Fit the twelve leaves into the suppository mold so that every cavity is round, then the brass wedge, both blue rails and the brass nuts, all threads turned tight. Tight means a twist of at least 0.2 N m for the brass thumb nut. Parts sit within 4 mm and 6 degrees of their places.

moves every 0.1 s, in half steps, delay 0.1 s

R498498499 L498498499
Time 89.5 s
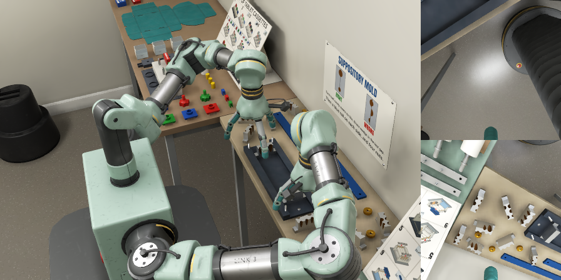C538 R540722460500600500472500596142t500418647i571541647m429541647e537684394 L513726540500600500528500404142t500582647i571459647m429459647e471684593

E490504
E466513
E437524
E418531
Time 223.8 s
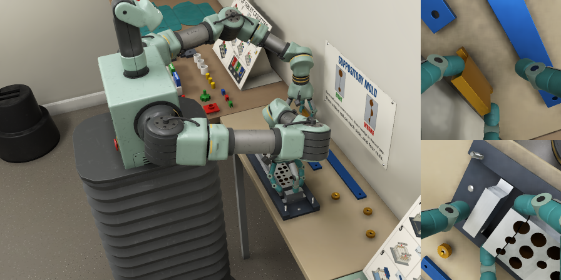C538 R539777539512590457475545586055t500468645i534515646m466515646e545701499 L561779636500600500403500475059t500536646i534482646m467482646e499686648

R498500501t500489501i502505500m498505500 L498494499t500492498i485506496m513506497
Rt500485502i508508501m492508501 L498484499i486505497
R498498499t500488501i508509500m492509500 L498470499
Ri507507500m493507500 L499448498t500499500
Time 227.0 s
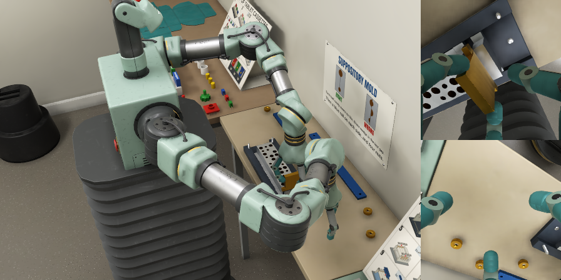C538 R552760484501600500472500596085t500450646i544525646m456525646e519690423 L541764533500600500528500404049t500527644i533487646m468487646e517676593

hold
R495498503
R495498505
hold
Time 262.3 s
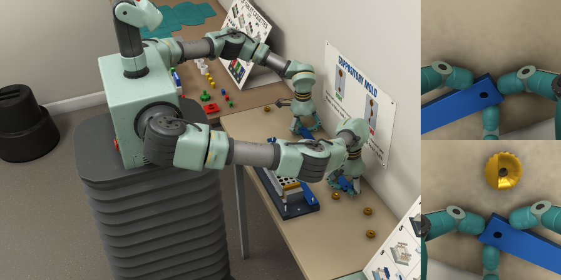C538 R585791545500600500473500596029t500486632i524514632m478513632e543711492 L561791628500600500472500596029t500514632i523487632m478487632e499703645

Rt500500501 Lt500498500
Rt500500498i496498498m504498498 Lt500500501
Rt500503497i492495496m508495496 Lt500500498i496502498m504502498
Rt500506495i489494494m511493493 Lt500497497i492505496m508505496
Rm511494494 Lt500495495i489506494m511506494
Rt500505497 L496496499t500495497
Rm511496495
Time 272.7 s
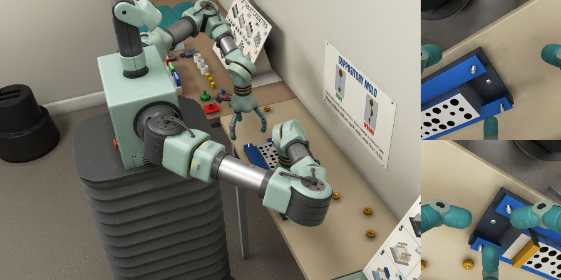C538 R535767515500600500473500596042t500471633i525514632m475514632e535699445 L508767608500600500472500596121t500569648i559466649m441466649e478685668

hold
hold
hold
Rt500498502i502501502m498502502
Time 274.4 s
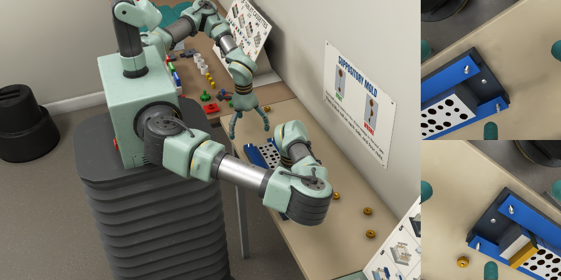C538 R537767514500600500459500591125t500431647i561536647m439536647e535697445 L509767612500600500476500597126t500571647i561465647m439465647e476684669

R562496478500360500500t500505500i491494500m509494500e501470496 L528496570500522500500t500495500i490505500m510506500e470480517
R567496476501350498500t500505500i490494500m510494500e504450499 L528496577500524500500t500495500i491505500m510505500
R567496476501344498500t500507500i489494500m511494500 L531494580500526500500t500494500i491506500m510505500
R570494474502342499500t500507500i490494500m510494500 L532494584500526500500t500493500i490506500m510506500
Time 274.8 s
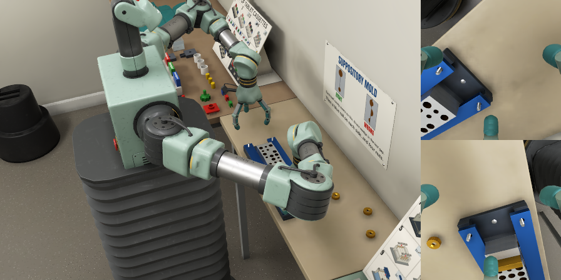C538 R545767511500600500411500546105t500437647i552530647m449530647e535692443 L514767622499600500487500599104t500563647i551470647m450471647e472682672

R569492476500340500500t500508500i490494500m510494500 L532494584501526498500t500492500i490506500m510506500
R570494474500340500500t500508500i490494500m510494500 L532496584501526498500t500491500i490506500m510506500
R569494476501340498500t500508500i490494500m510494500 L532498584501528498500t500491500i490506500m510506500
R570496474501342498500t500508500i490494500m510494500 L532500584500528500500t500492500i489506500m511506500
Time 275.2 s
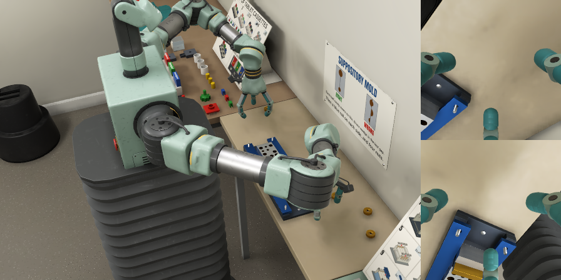C538 R556767507499600500406500465081t500446647i540523647m461523647e535685444 L519767635500600500501500600081t500554647i540477647m461477647e467680674

R567496476501344498500t500511500i490494500m511494500 L533500582500526500500t500490500i489506500m511506500
R567498476501346498500t500512500i489494500m511494500 L531502580500526500500t500488500i489506500m510506500
R565500475501348498500t500512500i495498500m505498500 L530504577501524498500t500488500i495503500m505503500
R567502476501348498500t500512500i495498500m504497500 L527506574501524498500t500487500i495503500m504502500
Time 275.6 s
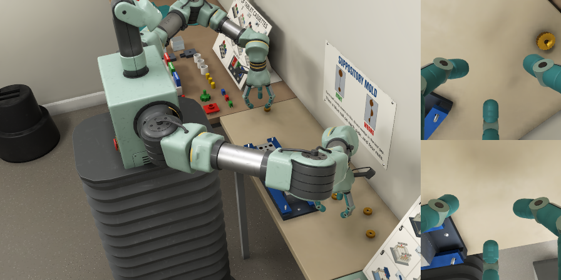C538 R568766503500600500471500404051t500460647i527515647m474515647e537680446 L525767649499600499516501599051t500540647i526485647m474485647e465680675

R565504475501348498500t500512500i497499500 L526506570501522498500i498501500m501501500
R565504475501348498500t500502499i494496498m506496498 L522512560500520500500t500497499i493504498m506504498
R565504477501350498500t500499500i499499500m501500500 L519518551500516500500t500496500i499501500m501501500
R563516476501356498500t500502499i498499499m502499499 L515528542502514501500t500497499i496502499m504502499
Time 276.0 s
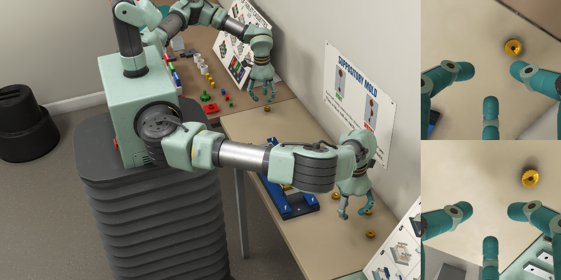C538 R577767500500600501538501408039t500471647i523514646m477513646e538679449 L528768659500600499527501596040t500530647i523487647m477487647e466680675

R560538480501362498500t500507499i496497499m505498499 L513534535502512501500t500493499i494503498m506503498
R551546481500378500500t500511497i491495496m509495496 L511532528t500499500i500499500m500499500
R540538484500400500500t500501501i502501501m498501501 L506522516t500499501i503498501m497498501
R528522489501430498500 L502510507501502498500t500501501
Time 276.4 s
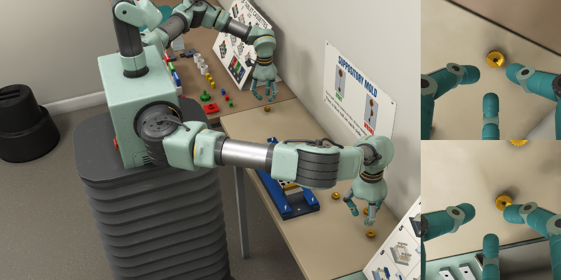C538 R587772497499600501590501457029t500475645i518511645m482511645e540682453 L531773665499600500533500594029t500525646i518489645m482489645e468684674

R515508492501460498500t500496502
hold
Li501500500
hold
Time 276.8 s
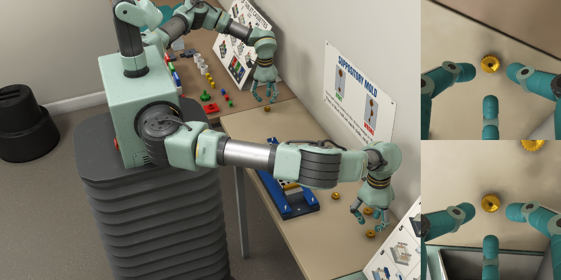C538 R591775496500600501599500485036t500473647i522513647m478513647e541684455 L532775666500600500534500594037t500526647i522487647m478487647e468685674

hold
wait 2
R496508499498500499500t500501500i499499500m501500500 L499508496t500498499i498501499m501501499
R497522497t500504499i495497498m505497498 L500520494t500499500i499501500m501501500
R497540497t500501500i499500500m501500500 L500536494t500499500
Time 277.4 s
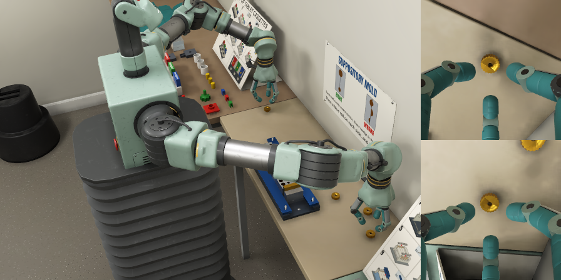C538 R591775496500600501599500486037t500473647i523513647m477513647e541684456 L532775666500600500534500594037t500526647i523487647m478487647e468685674

R497552497498500499500 L499548496
R497552497i502501501 L499552498
R497548497t500504500i497498500m503498500 L497548497t500496500i496502500m504502500
R499534498 L497536497t500495500i495502500m505503500
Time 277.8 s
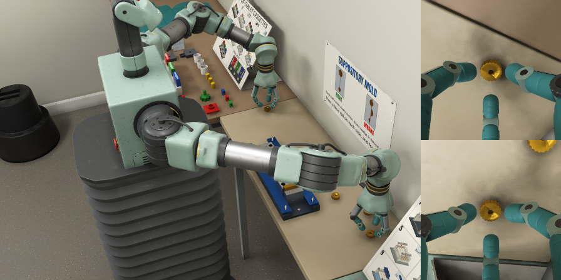C538 R591782495500600499599500486034t500475646i521513646m479513646e541688458 L532782665500600500534500594035t500525647i522488647m478487647e470689673

R496524499t500505500m504497500 L497522497t500495500i495503500
Rt500505500i496498500m504498500 Lt500495500i495503500m505503500
Rt500504500i497498500m504498500 L498504499t500495500i495503500m505503500
Rt500500501i496498500m504498500 L498500499t500500499i499500500m505503500
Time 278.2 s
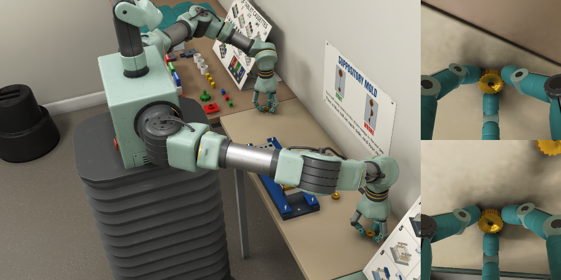C538 R591787495500600499599500486025t500480647i518510646m483510646e542692459 L532787665500600500534500594024t500520647i517490647m483490647e471692672

Rt500502499i498499499m502499499 Lt500497498i495503497m504502497
R499498498t500505498i494496497m506496497 L498498499t500494497i491505495m508505495
R498494499t500509496i490494495m509494495 L498494499t500491496i489506494m509505494
R498482499t500509496i489494495m510494495 L498482499t500493497i492505496m507504496
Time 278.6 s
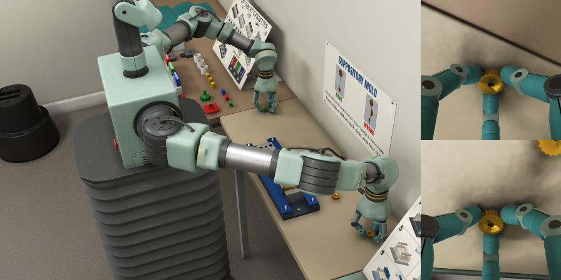C538 R591787495500600499599500486022t500481647i517510647m484509646e542692459 L532787665500600500534500594022t500519646i516491647m485491647e471692672

R498468499 L498468499t500494498m507504497
R496448499i490494495 L496448499e501466502
R494434500500498500500e501456496 L497432495e499460504
R485424508500492500500 L497422480500490500500e499454504
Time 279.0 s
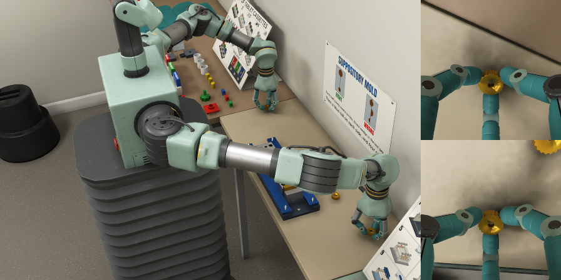C538 R591784495500600499599500486021t500482646i516510646m484509646e541690458 L532784665500600500534500594021t500519646i516491646m484491646e470690673

R471424521500482500500 L497422460500476500500
R451438540500468500500 L496436426499454502500
R429456559500454500500 L495454393499434502500
R412472577499442502500 L496470362500414500500
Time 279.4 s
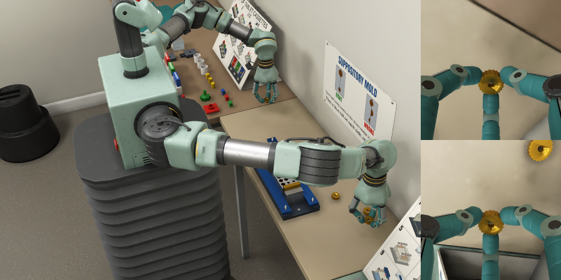C538 R588773498500600499600499493021t500482646i516510646m484509646e541681456 L532773660500600500525500597021t500519646i516491646m485491646e469683674

R398484587499432502500 L497482343500402500500t500493497i492506496m508505496
R390492593499426502500 L496490330500394500500t500492496i491507495m509505495
R388500595500424500500 L495498328500392500500t500491496i490508494m510506494
R391504592502428501500 L493506334500394500500m510506495e576528445
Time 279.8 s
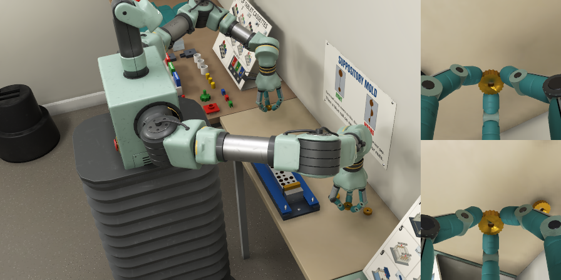C538 R574770510500600499597500526021t500482646i516510646m484509646e541677458 L532770639500600500478500598021t500519646i516491646m485491646e475682670

R399510584502434501500 L495510349500402500500
R416512568501446502500i491493495m510495495 L494516376498420499500m509505496
R438516551499460502500 L496516405498440499500e541560460
R460512532499476502500 L496512441498462499500e519554478
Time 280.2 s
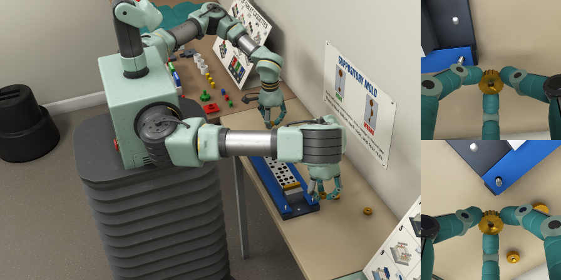C538 R558772525500600500579500561021t500482646i516509646m485509646e544676467 L531772613500600500430499571021t500519646i516491646m485491646e487689661

Le508544488
R490500507500494500500
hold
hold
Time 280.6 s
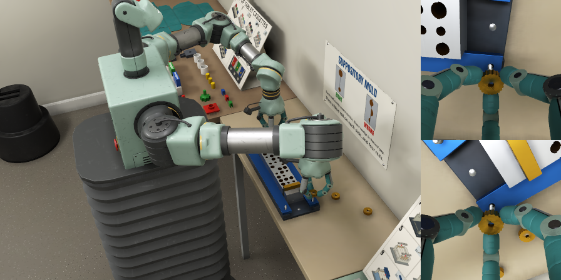C538 R554773528500600499575501567021t500482646i517509646m485509646e545677469 L531773608500600500422500562021t500519646i516491646m485491646e488693660

L498498499
R498498499 L498500499
R500508500 L500512500
R501518498502502499500 L502522499
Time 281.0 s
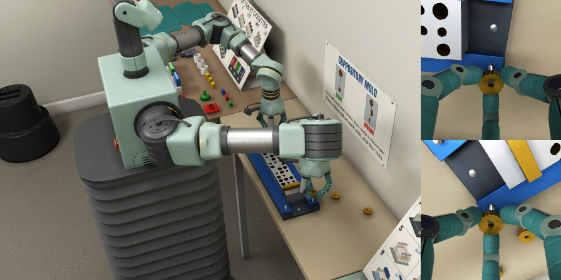C538 R554774528500600499574501567021t500482646i517509646m485509646e545677469 L531773608500600500421500562021t500519646i516491646m485491646e488694660

R501526498 L502528499
R499526498502510499500 L502528499501506498500
R498520499500550500500 L501520498501548498500
R498512499500598500500 L499514498501598498500
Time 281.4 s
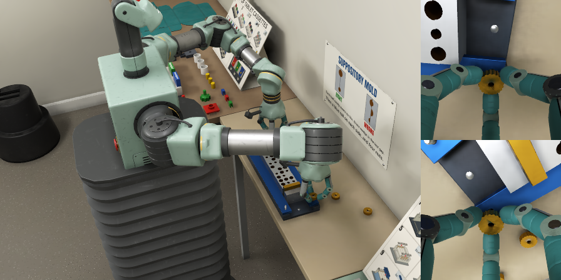C538 R555778528500600500578500563021t500482646i517509646m485509646e545680469 L532778608500600500424500565021t500519646i516491646m485491646e488697659

R498506499500638500500 L499506498500638500500
R498502499500658500500 L499502498500660500500
R498500499502666501500i489494495m508494496 L499500498502668501500
R498500499502670501500 L498500499500670500500e518458487
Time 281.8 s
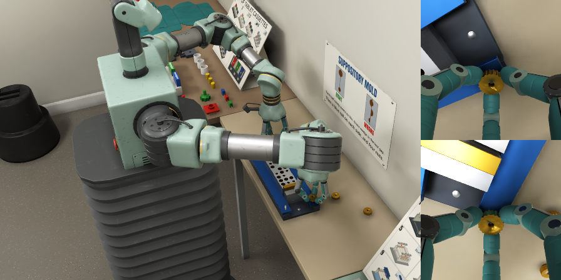C538 R554778528500600500600500492021t500482646i517509646m485509646e544685467 L532779607500600500490500599020t500519646i516491646m485492646e490693657

R498500499500672500500 L498500499500672500500
R498500499500672500500 L498500499500672500500
R498500499500672500500 L498500499500672500500
R498500499500672500500 L498500499500672500500
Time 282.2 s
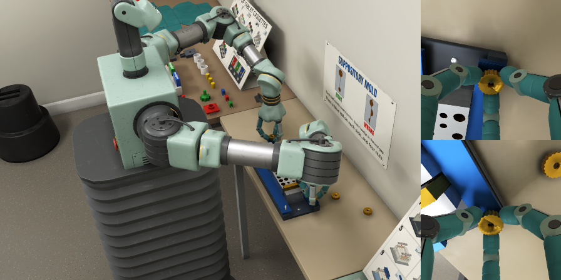C538 R554779528500600500556500417020t500482646i516509646m485509646e543691464 L531779607500600500571500570020t500519646i516491646m485492646e492686656

R498500501500672500500 L498500499500672500500e515464484
R498500501500672500500 L498500499500672500500
R498500499500672500500 L498502501500672500500i490510495m510502496
R500498500500670500500 L498500501501672498500
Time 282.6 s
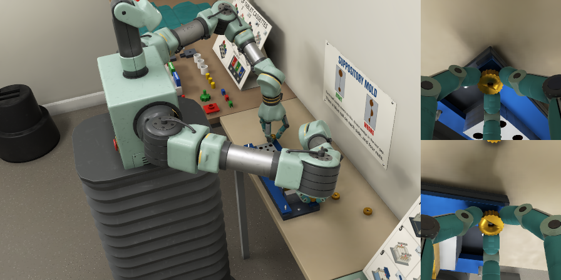C538 R554779528500600500481500402020t500482646i516509646m485509646e542696462 L531779607500600500600500499020t500518646i516489646m485493646e494682654

R500500500500670500500 L499500502500672500500
R500500500500672500500 L499500502500672500500i491511495e517468476
R500500500500672500500m508493496 L499500502500672500500
R500500500500672500500 L499500502500672500500
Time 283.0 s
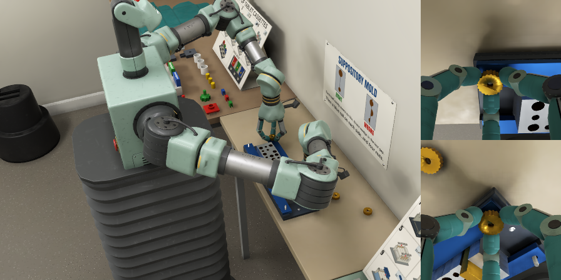C538 R554779528500600500412500453020t500482646i516509646m485509646e541703461 L531779607500600500562500421020t500518646i516490646m485492646e496677651

R500500500500672500500 L501500502500672500500
R500502500500672500500 L502500501500670500500
R500498500500670500500 L502500501500668500500
R500498500500666500500 L502500501500666500500e507500491
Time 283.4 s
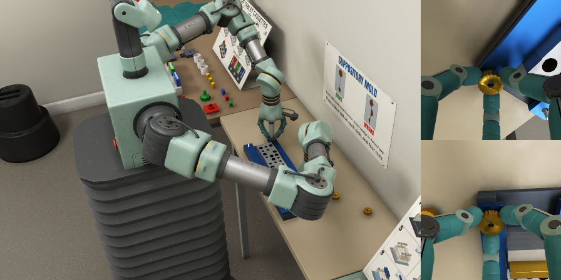C538 R554779528500600500408500540021t500482646i516509646m485509646e538710460 L531779608500600500477500403020t500518646i516490646m485492646e498673649

R501500498500664500500 L502500499500664500500i491511495m510502496
R501500498500664500500 L502500499500664500500e502508499
R501500498500666500500 L501500498500666500500e502508499
R499500498500664500500t500507497i491495495m506494496 L501500498500666500500t500493497i492508495m509501496
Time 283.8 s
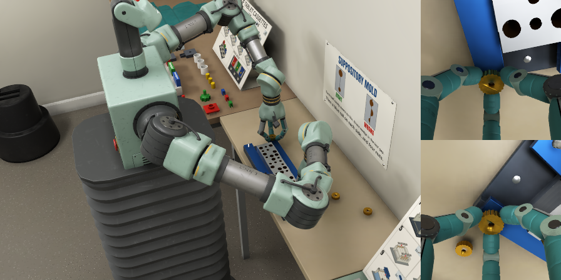C538 R554779528500600500481500598020t500482646i517509646m485509646e535719460 L532779608500600500407500464020t500519646i516491646m485492646e498672648

R499498498500630500500t500503499i496498498m502498499 L501500498500630500500t500497499i497504498m504500499
R499496498500578500500t500499500i500501500m499500500 L499498498t500501500i500499500m499500500e499508502
R498492499500498500500t500498500i500503500m498501500 L499492498500498500500t500502500i501499500m498499500e488534521
R498488501500426500500t500497500i501503500m497501500e519458499 L497486497500426500500t500502500i503498500m497498500e478544535
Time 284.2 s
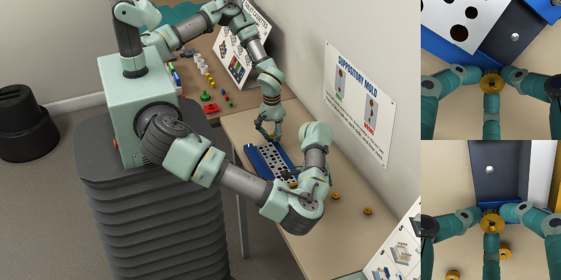C538 R555778528500600501533500594023t500481647i519508647m485510646e533723460 L532779608500600500401500516023t500521647i516490647m484492646e498672647

R497486503499372498500i501503500e528436498 L496486499498372499500e478544533
R496488501499344498500 L496488501500344500500i502499500e482540526
R496492499499334498500 L496492501500334500500e486534519
R497494497500332500500t500499500m498501500 L496494499500330500500
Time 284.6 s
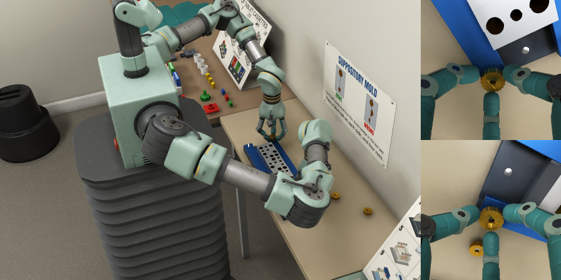C538 R555777528501600500473500596027t500478647i520511647m482511646e536716460 L532777608500600500410500457027t500522647i519489647m482490646e495677652

R496496499500330500500 L498496499501330498500i501500500m499499500
R498496499500330500500t500499500 L498498499501328498500
R498496499500328500500 L498498499501328498500m499499500
R498498499498330499500 L496498499500328500500
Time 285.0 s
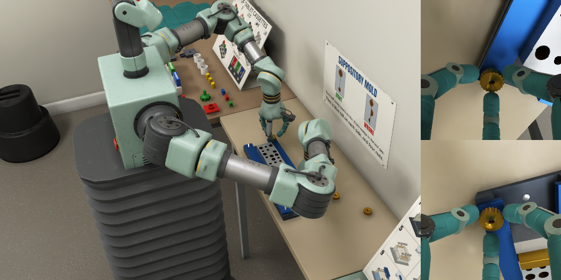C538 R554777528501600500408500540029t500478647i520511647m481511646e539708460 L532777608500600500477500403028t500522647i519489647m481490646e493682655

R498498499498330499500 L498498499500328500500
R498498499498330499500 L498498501500328500500t500501500
R498496499500328500500 L498498499500328500500m499499500
R498496499500328500500 L498498499500330500500
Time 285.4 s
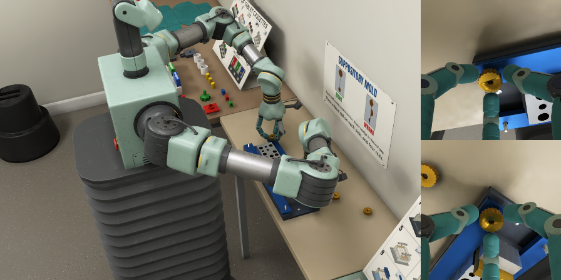C538 R554777528500600500417500444030t500477647i520511647m480512646e541699461 L532777608500600500570500429029t500523647i520489647m481489646e490690657

R498496499500332500500 L498498499501334498500
R498496499500338500500e509470513 L498498499501338498500e491534504
R496498499500338500500 L496498499500338500500
R496498499500336500500 L498496499500336500500
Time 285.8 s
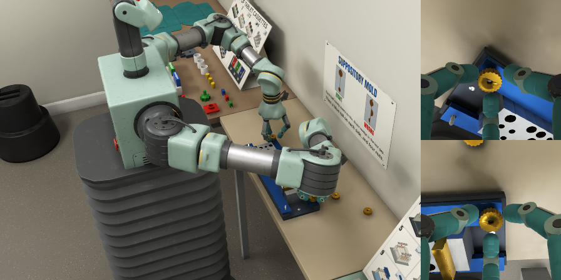C538 R555777528500600500479500402030t500477647i520511647m480512646e542694462 L532777608500600500600500497030t500523647i520489647m480488646e489694658

R498498499500332500500 L496498499500332500500
R498498499500330500500 L498498499500330500500
R498496499500330500500 L498498499500328500500e490542497
R498496499500330500500 L498498501500328500500
